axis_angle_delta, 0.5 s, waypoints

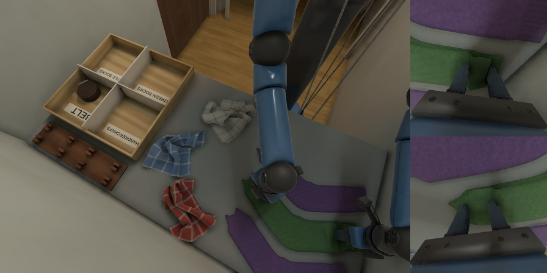R 517 -29 18, 0 0 -100, 58 82 0, 41. L 555 255 18, 0 0 -100, -30 95 0, 41. Base. Camera 660 -139 731, -33 -17 -93, -36 93 -4

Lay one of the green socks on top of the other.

right position: -0.5 -0.7 -0.1; gripper: 4.2
left position: -0.2 0.9 -0.1; rotation: 0.74 0.55 -0.40 0.1; gripper: 4.2
base: 0.0 0.0 0.0
